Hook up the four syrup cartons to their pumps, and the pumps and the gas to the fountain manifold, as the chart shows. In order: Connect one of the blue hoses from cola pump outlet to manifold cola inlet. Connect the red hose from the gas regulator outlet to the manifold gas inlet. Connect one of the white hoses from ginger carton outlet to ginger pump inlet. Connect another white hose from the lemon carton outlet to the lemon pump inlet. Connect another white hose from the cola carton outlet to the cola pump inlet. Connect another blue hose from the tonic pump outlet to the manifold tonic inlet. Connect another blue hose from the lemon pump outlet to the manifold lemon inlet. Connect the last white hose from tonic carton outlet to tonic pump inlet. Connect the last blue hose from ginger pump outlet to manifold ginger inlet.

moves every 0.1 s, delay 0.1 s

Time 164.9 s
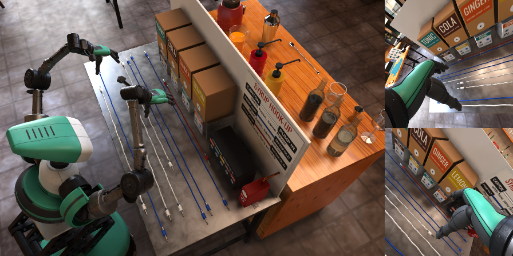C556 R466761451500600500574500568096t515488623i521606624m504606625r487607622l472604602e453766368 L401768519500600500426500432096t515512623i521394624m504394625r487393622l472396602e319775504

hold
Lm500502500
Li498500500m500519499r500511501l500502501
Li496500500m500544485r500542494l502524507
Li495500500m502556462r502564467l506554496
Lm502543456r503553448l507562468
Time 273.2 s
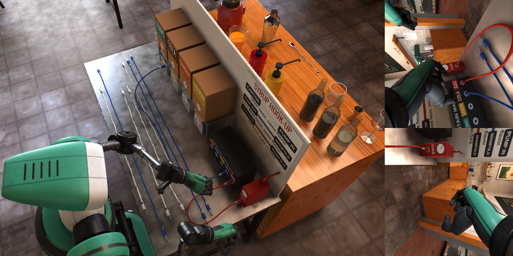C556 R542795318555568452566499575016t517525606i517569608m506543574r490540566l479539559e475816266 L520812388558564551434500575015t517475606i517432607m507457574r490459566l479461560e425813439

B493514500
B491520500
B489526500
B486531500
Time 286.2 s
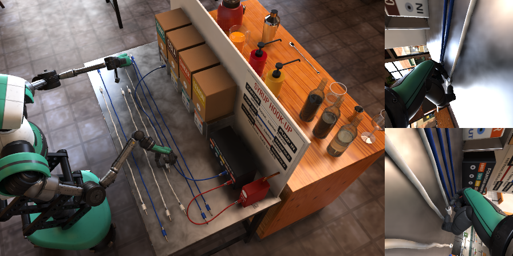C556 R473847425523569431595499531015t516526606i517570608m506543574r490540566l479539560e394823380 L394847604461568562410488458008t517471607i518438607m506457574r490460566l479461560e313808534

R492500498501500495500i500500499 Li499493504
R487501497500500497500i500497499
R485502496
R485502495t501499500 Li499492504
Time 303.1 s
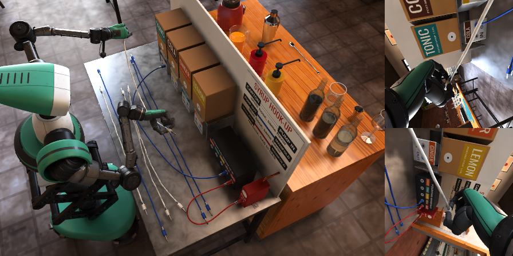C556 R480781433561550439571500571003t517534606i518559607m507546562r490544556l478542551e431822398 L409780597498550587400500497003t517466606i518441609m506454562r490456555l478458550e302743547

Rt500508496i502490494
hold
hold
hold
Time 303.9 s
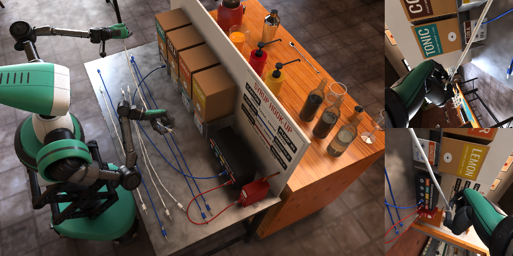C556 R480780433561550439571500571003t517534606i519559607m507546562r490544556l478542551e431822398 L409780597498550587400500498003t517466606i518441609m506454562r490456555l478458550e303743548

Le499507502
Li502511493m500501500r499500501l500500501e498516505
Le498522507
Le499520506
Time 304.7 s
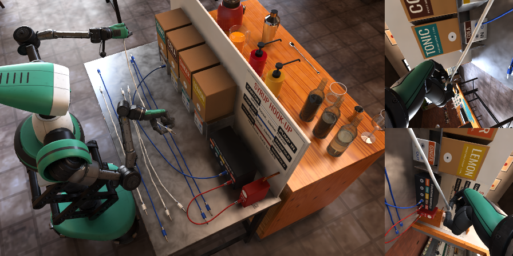C556 R480780433561550439571500571003t517534606i519559607m507546562r490544556l478542551e431822398 L409780597498550587400500498003t517466606i518441609m506455563r489456556l478458551e302753551

hold
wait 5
R500499511501493501500 L510496482499507500500
R500499522501487502500 L521493463498513501500
R500500525501484503500 L525492456498515501500
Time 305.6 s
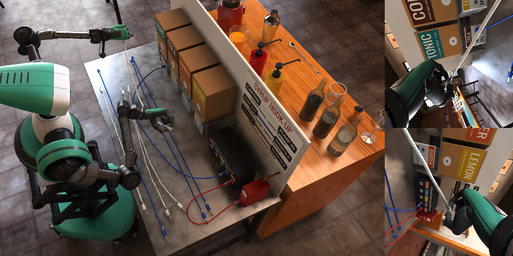C556 R480780437565551443566500575003t517534606i519559607m507546562r490544556l478542551e431822399 L413779592504551586400500504003t517466606i518441609m506455563r489456556l478458551e302754551

R501500525501484502500t500511495i502488492 L526493457497516501500t502489495
R501501524501484502500t501513494i503486491e501499501 L525492458497516501500t502487493i503513491
R501503524501484503500t501515492i503484489e506497494 L525492458497516500500t502484492i503515490
R502505522502484503500t502517490i504483487e507497489 L526492458497515500500t502485492r500500499
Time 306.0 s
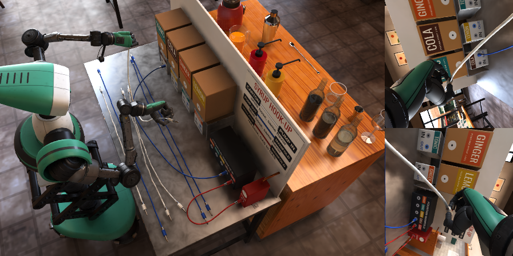C556 R481780447574553458549502587003t516534606i518559607m507546562r490544556l478542551e430822402 L423776575520554582403498525003t518466607i518442609m506455563r489456556l478458551e308761555

R502508520502484502500t502520488i504481486e505499485 L526492458498515501500t502489495i502511493
R503511518502484502500e504501482 L526494458498516501500
R503515516501484503500t503522487i504479485e502501480 L526496459497516501500e540527504
R503518514501484503500e497505481 L527497460497515500500t501487494i502512493e540521501
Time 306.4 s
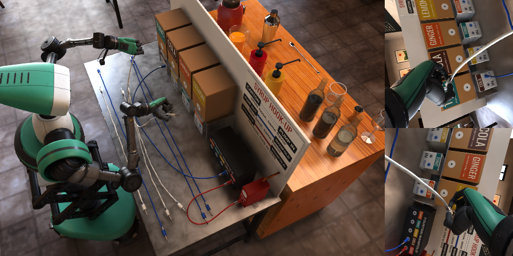C556 R482785458580557479524501597003t516534606i519559607m507546562r490544556l478542551e432821396 L437774554540557572413499550003t519466607i518442608m506455563r489456556l478458551e324777559

R503520513502483503500 L528498460498515500500e540518499
R504522513502483503500 L529502460498516501500t501488494
R504522513501484503500 L530504461497516501500
R504522512501484502500 L530505462497516500500t501485492i503514491
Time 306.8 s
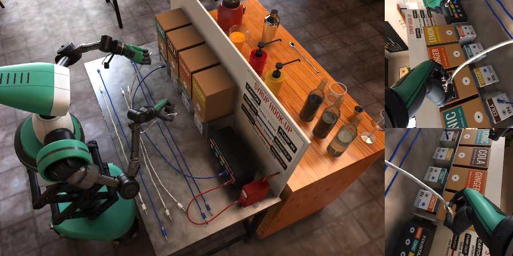C556 R483794465580560500500500600003t516534606i519558607m507546562r490544556l478542551e430824389 L450774536554560559427499568003t519466607i518442608m506455563r489456556l478458551e342785559

R504523512501484502500 L530506463497515500500t502483490i504516489
R504522512501484503500 L530506463497515500500t502481489i504518488
R504522513501484503500 L531507462497516500500t502479487i504519486
R504522513502484503500 L531507462498516501500t502477485i505521484
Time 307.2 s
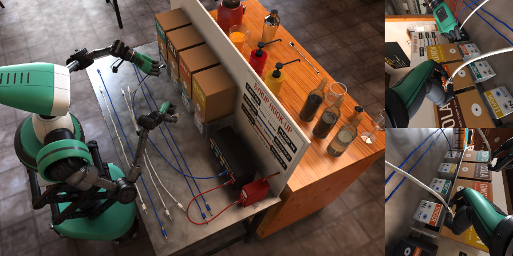C556 R485804472575563519476499597003t516534606i519558607m507546562r490544556l478542551e428826385 L464776519566563542445502583003t519466607i518442608m506455563r489456556l478458551e358790555

R504521512502485502500 L529506465498514501500
R503513507501491501500 L518504479498509500500
L505501493
Rt503521488i504481486
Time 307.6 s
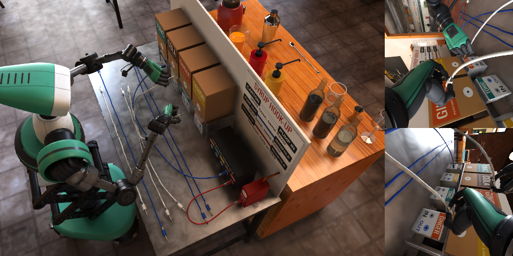C556 R487811476569564533460497592003t516534607i519558607m507546562r490544556l478542551e427827383 L474779507571565529460503591003t519466607i518442608m506455563r489456556l478458551e370792549

Rt502516491i503484489m500500499r500500499l500500499 Lt502480488i504518487
Rt501512494i502488492r500500498l500501499 Lt501485492i503514491m500499499r500500499l500500499
Rt501510495i502489493r500500499 Lt500489494i502511493
R500500499
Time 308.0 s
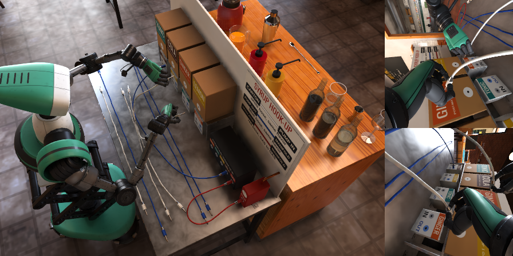C556 R486811476569564533460497592003t516534607i518558607m507546562r490543555l478542550e427826383 L474779507571564529460504591003t519466607i518442608m506455562r490457555l478458550e370792549

R499499498m500500501l500499501 Ll501500500
hold
hold
hold
R505515504499500503500 L504515504498501504500
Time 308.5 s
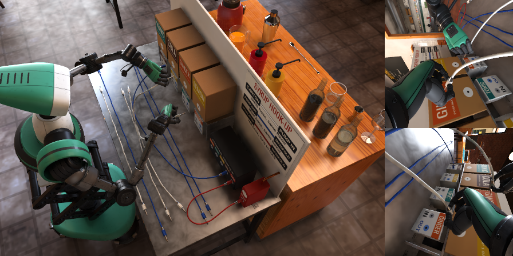C556 R486811476569564533460497592003t516534606i518558607m507546562r490544555l478542550e427827382 L474779507571564529460504591003t518466607i518442608m506454562r490457555l478458550e370792549

R509531509498500506500 L508530508496502509500
R511537511497500507500 L510536509496502511500
R511536510497500506500t502513494i503487492r500500501e497502510 L510534509496501511500
R510531508498501505500t502515492i503485490 L510529507497501509500
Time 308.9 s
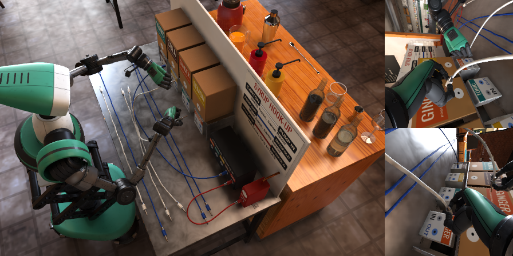C556 R489822479564570531460496592003t516534606i518558607m507546563r490544555l478542550e427827384 L476790510564573524461503592003t518466607i518442608m506454562r490457555l478458550e371795547

R510525507499501504500t503517491i504483489 L510522507497501506500
R512516507499500502500t503519489i504482487 L511514506
R512509506t503521487i504480485 L511508505500500501500
R507503503t504523486i505479484 L507503503
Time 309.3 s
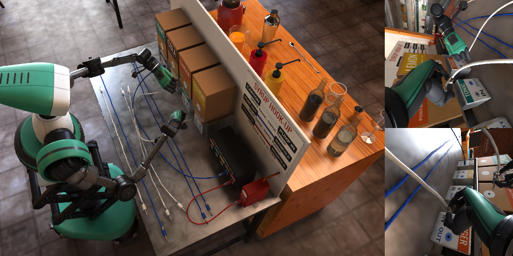C556 R494833482560575529461496592003t516534607i518558607m507546563r490543556l478542551e427827388 L481800513557580520462504593003t518466607i518442608m506454562r490457555l478458550e373796545

Rt503519489i504482487r500500499 L502501501500500500500
Rt502514493i503486491m500500499l500501499
Rt501510495i502489493
R500500500
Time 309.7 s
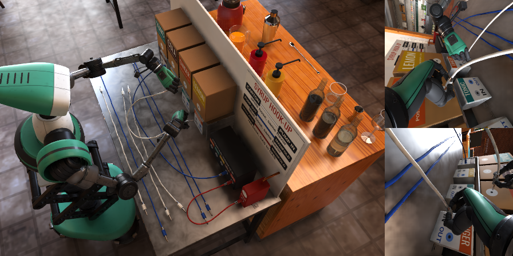C556 R496834483560575529461496592003t516534607i518558607m507546562r490543555l478542550e427826389 L483801513557580520462503593003t518466607i518442608m506454562r490457555l478458550e375796544

Rl501500500
hold
hold
R502498502 L502499501
R505498503 L505499503
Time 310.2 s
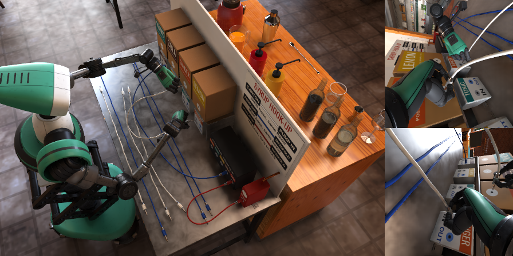C556 R496834483560574529461497592003t516534607i518558607m507546562r490543555l478542550e427826389 L483801513557580520462503593003t518466607i518442608m506454562r490457555l478458550e375796544

R507499504 L507499503
R508500504 L507500503
R508499503 L507499503
R507499503 L507499503
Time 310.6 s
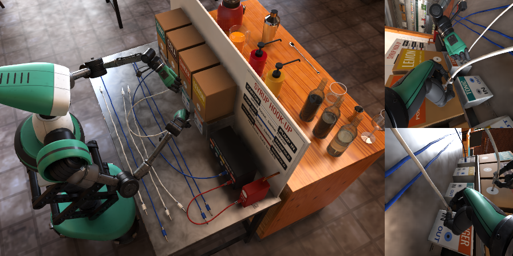C556 R499834485560575528461497592003t516534607i518558607m507546562r490543555l478542550e429825391 L485801515557580520462503593003t518466607i518442608m506454562r490457555l478458550e377795543

R504499502 L504499502
hold
L500499500
hold
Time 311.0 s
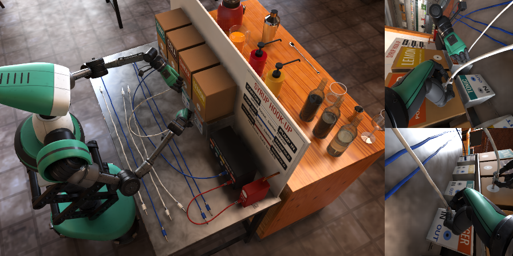C556 R501834485560575529461496592003t516534607i518558607m507546562r490543555l478542550e430823393 L487801516557580520462503593003t518466607i518442608m506454562r490457555l478458550e378795542

hold
hold
hold
R499499501
hold
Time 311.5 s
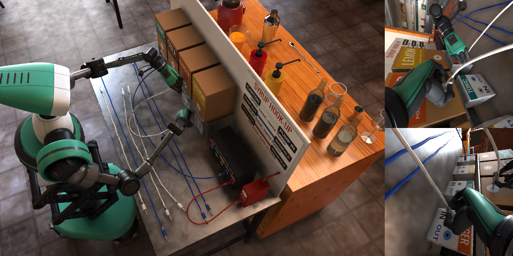C556 R501834485560574529461496592003t516534607i518558607m507546562r490543555l478542550e430823393 L488801516557580520462503593003t518466607i518442608m506454562r490457555l478458550e378795542

hold
Rt501513494i503487491m500500501r500500501l500500501
Rt501515493i503485490
R500500500t502519490i504483487 L499500500501499497500
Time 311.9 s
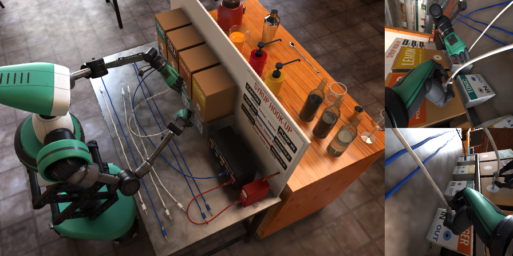C556 R501834486560574528461496592003t517534607i518558607m507546562r490543556l478542550e430823393 L488801516557580520462503593003t518466607i518442608m506454562r490457555l478458550e378795542

R502500501500499500500t502521488i504481486 L500501500504497491500
R504499502t503523486i504480484 L500501499505496489500
R504499502500499499500t503521488i504481486 L500500499504496490500
R505500502501498499500t503522487i504481485 L501500500
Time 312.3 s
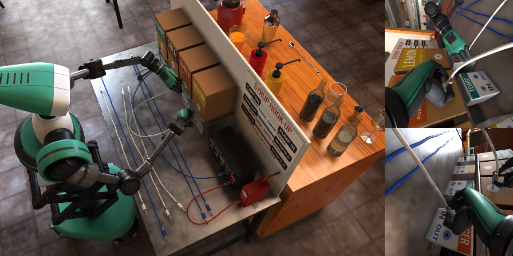C556 R502834486560574529460496592003t517534607i519558607m507546563r490543556l478542551e431823393 L488801515565571527459503591003t518466607i518442608m506454562r490457555l478458550e375798543

R506500502t502523486i504480484 L504500503499499502500
R507500502500499499500t502523486i504480485 L508499504498500504500
R508500503500499499500 L510499505499500503500t502486492i503513492m500501501r500500501l500500501
R506501503500499499500 L509501505t501484491i503515491
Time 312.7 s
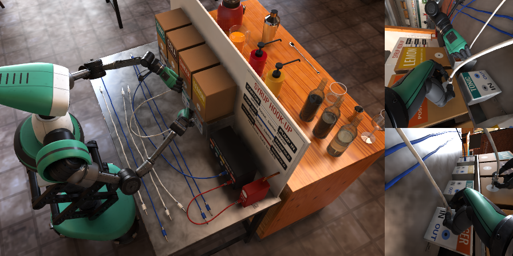C556 R503834486560573531458496591003t518533607i519558607m507546563r490543556l478542551e431822394 L489801516564572527458503591003t519466607i518442608m506454562r490457555l478458550e375798543

L506501504t501482490i503517490
Lt501479488i504518488
Lt502478486i504520486
Lt502477485i504521485
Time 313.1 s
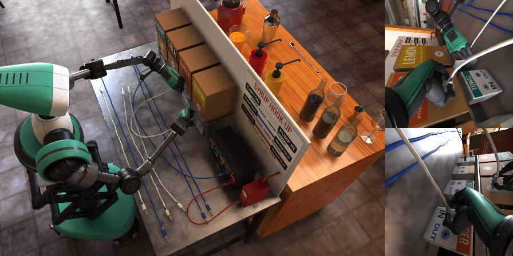C556 R504834487561573531457497590003t518533607i519558607m507546563r490543556l478542551e432822394 L491801517563572527458503591003t519466607i520442608m506455562r490457556l478458551e377797542

hold
Rt501521487i503482487 Lt501478487i504519487
R503500501t500510495i501491495 L502501502t500490495i502509495
R502500500t500499500i500499500 L501501502t500501500i500501500
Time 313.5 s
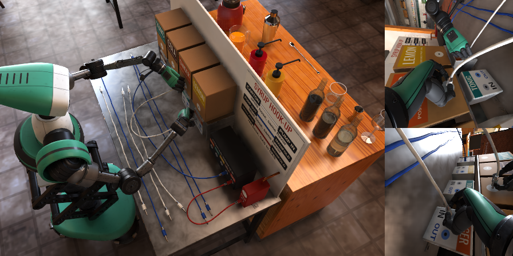C556 R504834487561573532457496590003t518533607i519558607m507546563r490543556l478542551e432822394 L491801517563572527458503591003t519466607i519442608m506455562r490457556l478458551e377797542

R501500500i500501500 L500502501i500499500
Rt500498500i500502500 Lt500502500i499498500
R500501500500500499500t500497500i500503500 L500501501501500500500t500503500i500497500
R498501500499500497500t500496500i500504500 L499500500502500499500t500505501i499496500
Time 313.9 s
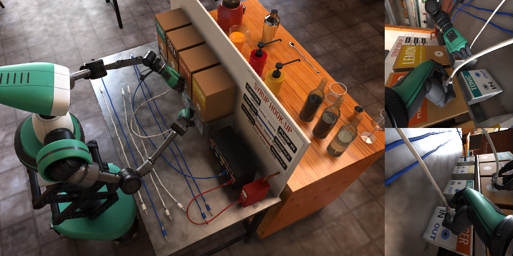C556 R504834487561573532457497590006t518532607i519559607m507546563r490543556l478542551e432822394 L491801517563572527458503590005t519468607i518440608m506455562r490457556l478458551e377797542

R496500498498500494500t499492500i499508500m500499505r500498503l501498502 L496500498506501497500t499507500i499491500m500501505r500502503l501502503
R494499497497500490500t499495500i499507501m500499506r500499503l501497504 L494500497509502495500t498504500i499493500m500501506r500501503l501503505
R493500497497500488500t499498500m500500506r500498506l500498504 L493500496511502494500m500500506r500501505l500501503
R492500498497500487500i499502501m500500506r500499503l500499503 L493501496512502494500m500500506r500501503l501501505
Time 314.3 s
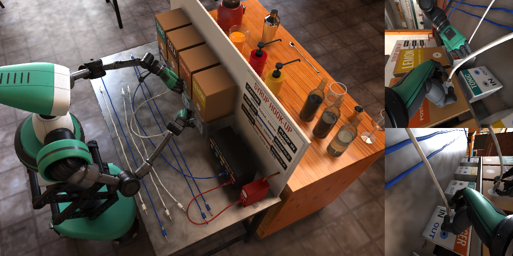C556 R502834486569566529457504590016t518524607i518567607m507544567r490542559l478540554e430824392 L489801516568566533459496591015t518474607i517432608m506456567r490458559l478460554e375798543

R493501497497500487500m500499505 L493502496512502494500m500500506r500503504
R493501497497500487500m500499504r500500502l501500502 L493501497512501495500r500502504l501501504
R495500498498500491500 L495500498508501496500
Lr500500502
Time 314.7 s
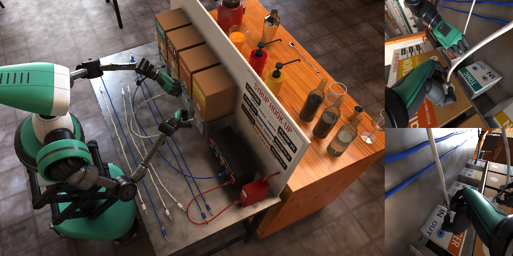C556 R500834485580553527459516590015t517525607i517568608m507544573r490541562l478539556e427827387 L487801515573553542460483590015t517474607i517432608m506456574r490460564l479461559e371799545

Rm500500501r500500502l500500502 Lr500499502l500500501
L500500500
Rr500500502l500500502
Rr500499501
Rr500499501
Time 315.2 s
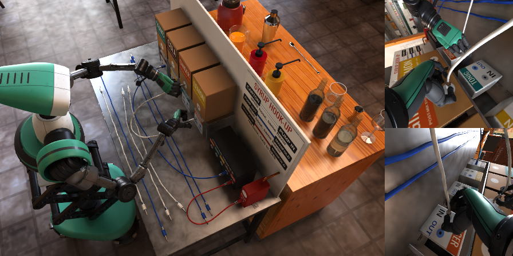C556 R500834484581553526460517590015t517525607i517568608m507544574r490541565l478539559e426827387 L486801515574552542461483590015t517474607i517432608m506456574r490460566l478461560e370799546

L500499499
Rt500504500i500496500 Lt500496500i500504500
Rt500505500i500495500 L499499499t500495500i500505500
Ri500495500 Li500505500
Ri501495500 Li501505500
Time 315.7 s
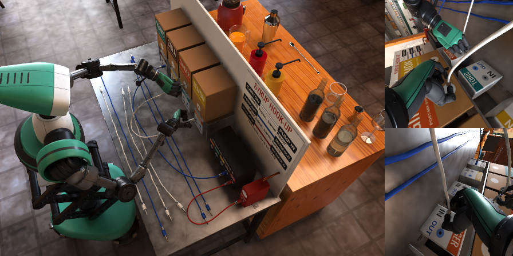C556 R500834484581553526460517590010t517529607i517564608m507544574r490540566l478540559e426827387 L486801515574552542461483590010t517470607i517435608m506456574r490460566l478461560e370799545

Rt500502500i501495500 Li501505500
Ri501495500 Lt501499500i501505500
Rt500503500i500495500 Lt500498500i500505500
Rt500503500i500495500 Lt500497500i500505500
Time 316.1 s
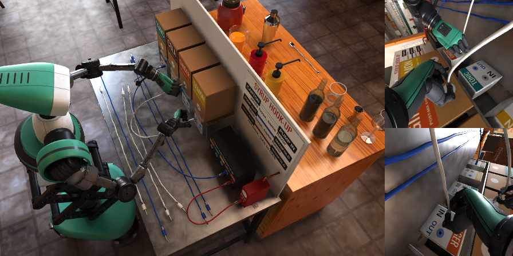C556 R500834484581553526460517590004t517532607i519559608m507544574r490540566l478540559e426827387 L486801515574552542461483590005t518468607i519441608m506456574r490460566l478461560e370799546

Rt500504500i500495500 Lt500496500i501505500
Rt500504499i501495499 Lt500496499i501506499
Rt501505496i501494496m499500499 Lt500495496i501506496r500500499l501500499
Rt502513491i503487490m500500497r500500497l501500498 Lt501487491i502513490m500500497r500500497l501500498
Rt503522485i505479483 Lt502481487i504518485l501500497
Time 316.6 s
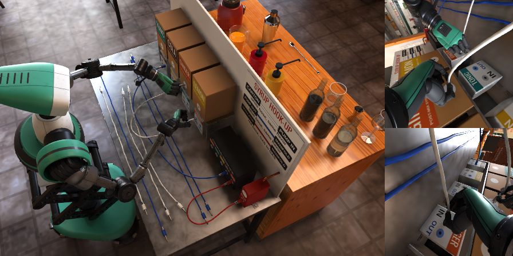C556 R499834484581553526460517590000t517534607i519555609m507544574r490540566l478540559e426827387 L486801515574552542461483590001t518466607i519445609m506456574r490459566l479461560e370799546

Rt503523485i505478484m500500497l501500497 Lt502484491i503515489m500500497r500500497
Rm500500497r500500497 Lt501490494i501511492m500500497r500500497l501500497
R501499500t503523485i505478483m500500497l500500498 L501499501t501491496i501510494m500500497r500500497
R502499501t503524484i505478482m500500497r500500497l500500498 L502499501i502510493m500500497r500500497l501499498
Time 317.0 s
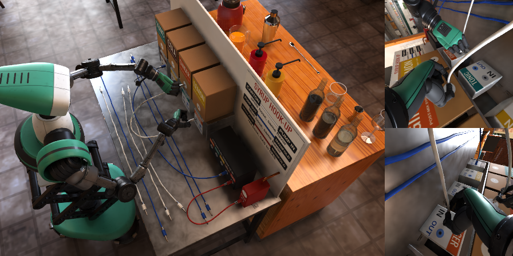C556 R499834485581553526460517590000t518534607i519555609m506544570r490540563l479540556e426827387 L486801515574552542461483590000t517465606i519444608m506456570r490460562l479461557e370799546

R504499502m500500497r500500497l500500498 L503499502t502490494i502512492m500500497r500500497l500500498
R505499502 L504499503t502487493i503514491m500500497l500500498
Rm500500497r500501497l500501498 Lt502486492i500515489m500500497r500499497l500500498
Lt502483491i501517488m500500497l500499498
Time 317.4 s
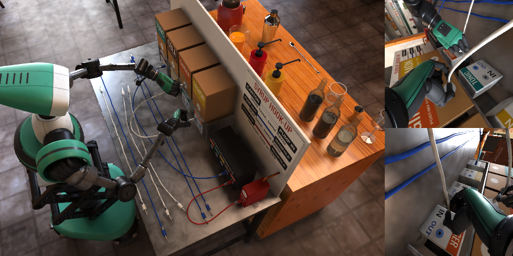C556 R499833485581553526459517590000t518534607i519555609m507544567r491540559l479540554e426827387 L486801515574552542461483590000t518465605i522445608m506456566r490460559l479461554e371799545

Rm500500497l500501498 L504500503t503481488i504519485
Rm500501498r499501499 Lt503480487i505520484m500499498r500499499l500499499
Ll500499499
R505500501 Lr499499499
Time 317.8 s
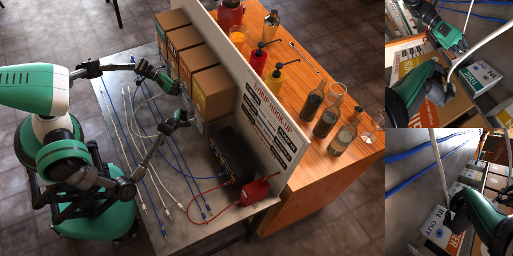C556 R500833485581553526459517590000t518534607i519555609m507544563r490541557l479541552e427827387 L486801515574552542461483590001t518465606i519444608m506456563r490459557l479460552e371799545

R506500502r500501499l500501499 L505500504r499499499l500499499
R509500503 L508500505
R512500504 L511501506
R515500505 L513501508t500477486i505521486r500499500
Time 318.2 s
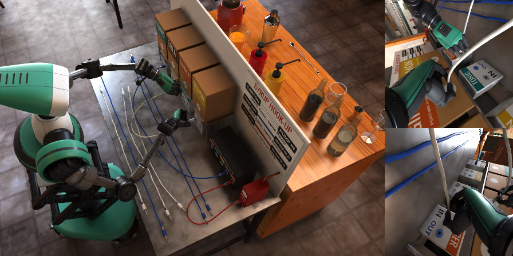C556 R500833485581553526459517590001t518534607i519555609m507545563r490542556l478542551e427827387 L487801515574552542461483590001t521466606i519445607m506455563r490458556l478459551e371799545

R518501506 L515502509
R520501507 L518502511501499500500
R517501507 L517502511
R513501504500501499500
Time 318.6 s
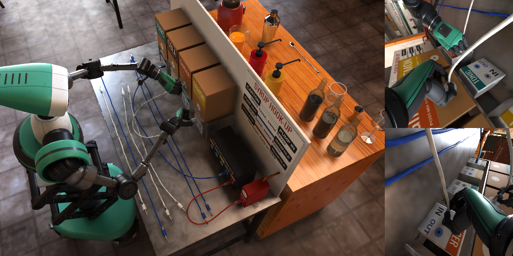C556 R503833486581553526459517590001t521534607i519554607m507545563r490542556l478542551e429825390 L490800516574552542461483590000t523465606i519445606m506455563r490457556l478458551e374798544

R513501504 L511502508
hold
hold
hold
R509501502 L507502506
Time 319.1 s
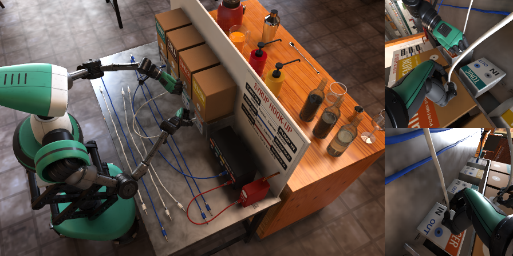C556 R503833486581553526460518590001t521534607i519554607m507545563r490542556l478542551e429825390 L490800516574552542461482590000t523465606i519445606m506455563r490457556l478458551e374798544

R505501501e497502501 L502502504
R501501499 L499502503
R498501498t500524484i504479485r500501500 L496502501t499478486
R498501498t499518490i503486490m500500502r500500501l500499501 L496501501t498485490i503513491m500501503r500501502l500501501
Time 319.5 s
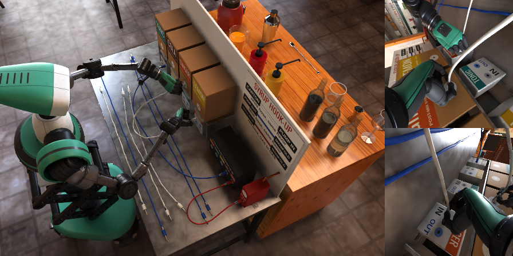C556 R503833486581552526460517590001t521534607i519554608m507545563r490542556l478542551e428826390 L490801516574552542461482590000t523465607i519445607m506455563r490457556l478458551e373798544

Rt498504496i500501497m500500506r500499506l501499503 Lt496498497i500499497m500501506r500504504l501501503
Rt497494499i498512499m500499510r500497507l501498507 Lt496508499i499489499m500503509r500502508l501502507
Rt497491500i498514499r500498508l500499505 Lt495510500i498487500m500500508r500501507l501501505
Rt498490502i498513501 Lt496511501i498488501r500500505
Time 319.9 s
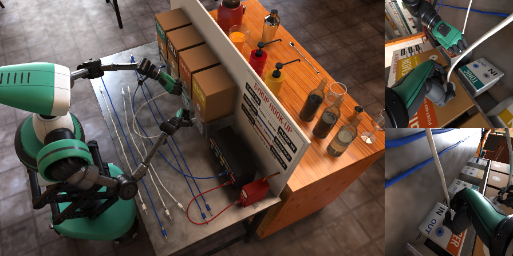C556 R502834486581553526460517590005t518532606i518560607m507544571r490540562l479540556e427826389 L489801516574552543461482590004t519467606i518439606m506457570r490460562l479460555e372798545

Rt499495500i499505500m500500502r500500502l500500502 Lt498505500i499495501m500499503l500500502
Rr500500501 Lr500500502
Ri500499500 Li500501500l500500502
Rl500500501 L501500500t501499500
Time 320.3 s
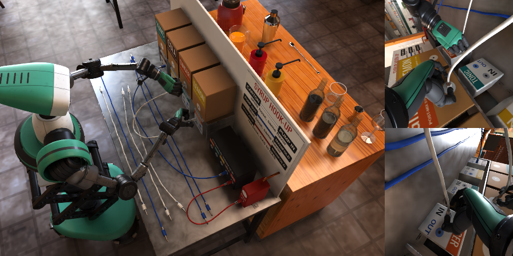C556 R502833486581552526460517590016t517525606i517569607m507544574r490540565l478540558e427826389 L489801516574552543460482590016t516475606i517431608m506457574r490460566l478461558e372798545

R501499500 L501499500
L501498500
R501498500l501499501 L500498500
R499495500 L499496500
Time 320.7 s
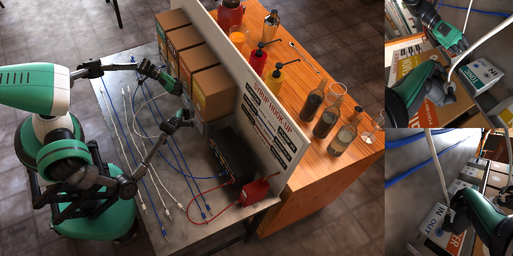C556 R502833486581552526460517590016t517525606i517568607m507544574r490540566l478540559e427826389 L489801516574552543460482590015t517474606i517431608m506457574r490460566l478460559e372798545

R497491499 L497492499
R494485497 L493487497499499500500
R491478496501501501500 L488484495498497500500
R486468494501503502500 L481483491495494501500
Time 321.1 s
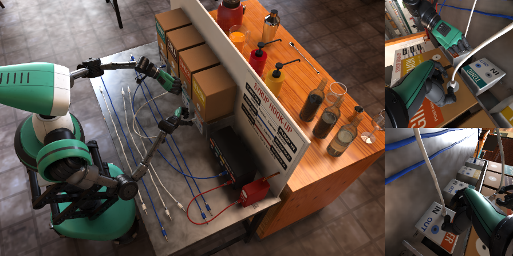C556 R501829485581553526460517590016t517525606i517568607m507544574r490540566l479539560e428826388 L487797515573552543459483590015t517474606i517432608m506457574r490460566l478460559e372797545

R481460492502505503500 L474484488492490501500
R479455490503507504500e502499506 L469485487491487501500e491498506
R478454490503509505500 L467485486490486502500
R477453490504511506500 L470487487490487502500
